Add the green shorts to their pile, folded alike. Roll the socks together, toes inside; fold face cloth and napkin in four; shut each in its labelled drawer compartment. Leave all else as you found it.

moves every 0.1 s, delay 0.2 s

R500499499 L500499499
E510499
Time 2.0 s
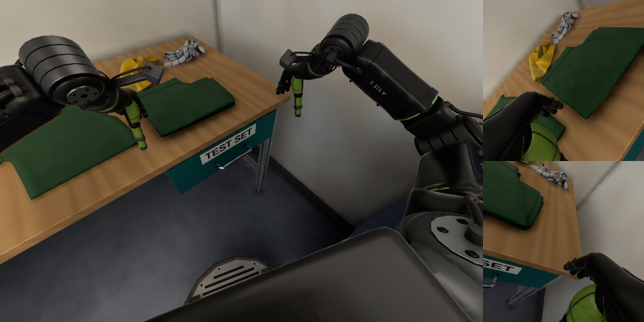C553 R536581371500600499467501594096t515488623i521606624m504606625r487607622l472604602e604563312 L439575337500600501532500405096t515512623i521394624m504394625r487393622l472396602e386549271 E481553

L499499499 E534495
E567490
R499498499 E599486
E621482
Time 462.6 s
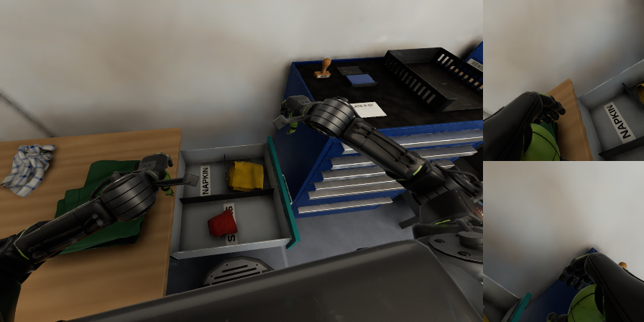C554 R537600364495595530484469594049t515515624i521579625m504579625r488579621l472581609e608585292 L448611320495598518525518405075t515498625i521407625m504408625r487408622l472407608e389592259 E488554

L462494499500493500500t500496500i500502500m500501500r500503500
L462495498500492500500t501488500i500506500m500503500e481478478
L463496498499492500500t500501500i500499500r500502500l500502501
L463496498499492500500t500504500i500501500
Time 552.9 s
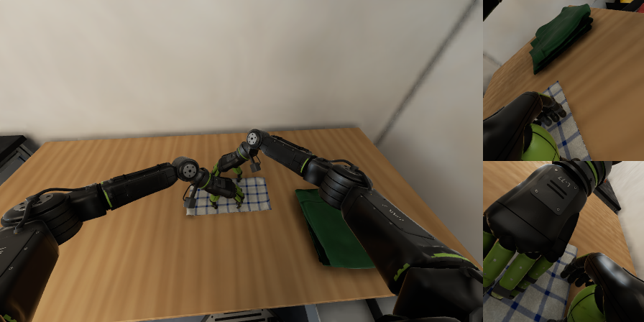C546 R487643365497600500400497493065t515507625i521587625m504587625r488587621l473589609e560582313 L488643338503600500400503492065t515493624i521413625m504413625r487413621l473411609e406580291 E494546

hold
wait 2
R500501499 L500500500
R499503500 L500502500
R498504500500499499500 L501503500500499500500
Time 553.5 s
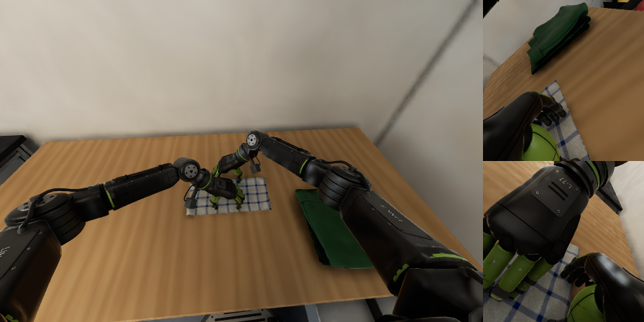C546 R487644364497600500400497493065t515507625i521587625m504587625r488587621l473589609e559582313 L488644339502600500400502493065t515493624i521413625m504413625r487413621l473411609e407580292 E494546

R498503499 L501503500
R499503499 L501504499
R500503499 L501503499501500501500
R499501499
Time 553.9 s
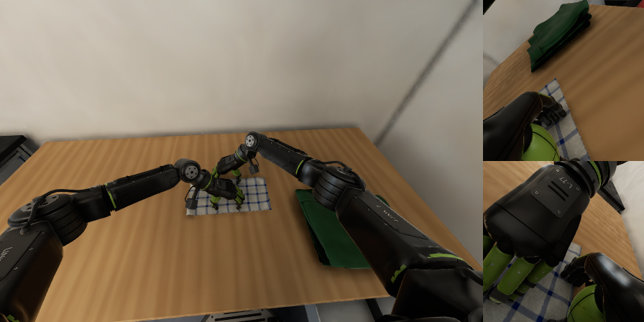C546 R486646365498600499400498492065t515507625i521587625m504587625r488587621l473589609e557583312 L488645339503600500400502492065t515493624i521413625m504413625r487413621l473411609e408581291 E494546

L500501499
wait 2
R501500499
R501501499 Li500499501
hold
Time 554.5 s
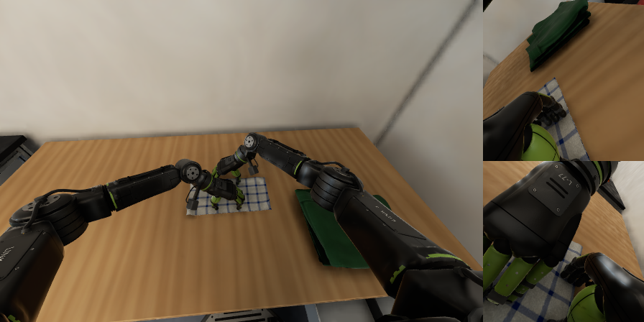C546 R486647365498600500400498492065t515507625i521587625m504587625r488587621l473589609e555583313 L488646339501600501400501492066t515494624i521413625m504413625r487413621l473411609e408581292 E494546

hold
hold
Ri500499500r500496500l500497500 Lt500498501i500501500m500502501r500501500l500501500
Rt500507500i500496500m500498500r500494500l500494500 Lt501491500m500502500r500504500l500505500
Rt501515499i500492500m500496500 Lt501484499i500505500m500504500
